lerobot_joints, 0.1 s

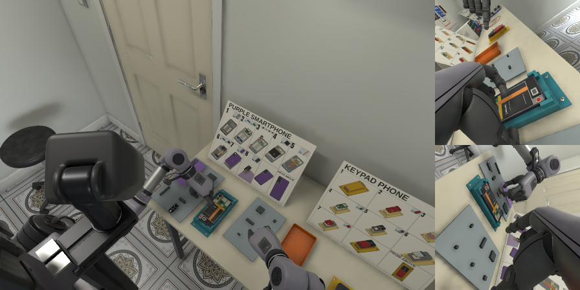R joints 15 25 116 -120 83 106, 482 -162 143, 57 3 -82, 8 99 9, 72, tips 15 -13 123, 26 105 125, 5 44 74, -11 40 66, -27 38 59. L joints 26 11 87 -125 103 112, 491 126 61, 0 -11 -99, -13 99 -11, 30, tips 15 -16 109, 24 -78 109, 5 -44 74, -11 -40 66, -27 -38 59. Torso joints 379. Base. Camera 131 -240 1021, 50 41 -76, 64 -77 1
{"right_j1.pos": 15.0, "right_j2.pos": 24.6, "right_j3.pos": 116.1, "right_j4.pos": -120.0, "right_j5.pos": 82.7, "right_j6.pos": 105.9, "right_grip.pos": 75, "right_thumb_x.pos": 14.9, "right_thumb_y.pos": -12.6, "right_thumb_z.pos": 122.9, "right_index_x.pos": 25.8, "right_index_y.pos": 104.7, "right_index_z.pos": 124.7, "right_middle_x.pos": 5.0, "right_middle_y.pos": 43.7, "right_middle_z.pos": 73.9, "right_ring_x.pos": -11.3, "right_ring_y.pos": 40.1, "right_ring_z.pos": 65.6, "right_little_x.pos": -27.1, "right_little_y.pos": 37.7, "right_little_z.pos": 59.4, "left_j1.pos": 25.6, "left_j2.pos": 11.0, "left_j3.pos": 87.3, "left_j4.pos": -124.7, "left_j5.pos": 102.7, "left_j6.pos": 111.6, "left_grip.pos": 31, "left_thumb_x.pos": 15.0, "left_thumb_y.pos": -15.5, "left_thumb_z.pos": 108.7, "left_index_x.pos": 23.7, "left_index_y.pos": -77.6, "left_index_z.pos": 109.4, "left_middle_x.pos": 5.0, "left_middle_y.pos": -43.7, "left_middle_z.pos": 73.7, "left_ring_x.pos": -11.3, "left_ring_y.pos": -39.9, "left_ring_z.pos": 65.8, "left_little_x.pos": -27.1, "left_little_y.pos": -37.8, "left_little_z.pos": 59.4, "t1.pos": 379.1, "forward.pos": 0.0, "left.pos": 0.0, "turn_left.pos": 0.0}

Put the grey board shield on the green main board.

{"right_j1.pos": 15.0, "right_j2.pos": 24.7, "right_j3.pos": 116.2, "right_j4.pos": -120.0, "right_j5.pos": 82.8, "right_j6.pos": 106.0, "right_grip.pos": 74, "right_thumb_x.pos": 15.6, "right_thumb_y.pos": -11.8, "right_thumb_z.pos": 122.4, "right_index_x.pos": 25.8, "right_index_y.pos": 104.4, "right_index_z.pos": 124.6, "right_middle_x.pos": 5.0, "right_middle_y.pos": 43.6, "right_middle_z.pos": 73.6, "right_ring_x.pos": -11.5, "right_ring_y.pos": 40.1, "right_ring_z.pos": 65.3, "right_little_x.pos": -27.1, "right_little_y.pos": 37.6, "right_little_z.pos": 59.5, "left_j1.pos": 28.4, "left_j2.pos": 15.3, "left_j3.pos": 81.2, "left_j4.pos": -124.4, "left_j5.pos": 102.2, "left_j6.pos": 107.1, "left_grip.pos": 31, "left_thumb_x.pos": 14.9, "left_thumb_y.pos": -15.6, "left_thumb_z.pos": 108.7, "left_index_x.pos": 23.7, "left_index_y.pos": -77.6, "left_index_z.pos": 109.4, "left_middle_x.pos": 5.0, "left_middle_y.pos": -43.5, "left_middle_z.pos": 73.4, "left_ring_x.pos": -11.5, "left_ring_y.pos": -40.2, "left_ring_z.pos": 65.3, "left_little_x.pos": -27.2, "left_little_y.pos": -37.1, "left_little_z.pos": 59.1, "t1.pos": 379.1, "forward.pos": 0.0, "left.pos": 0.0, "turn_left.pos": 0.0}
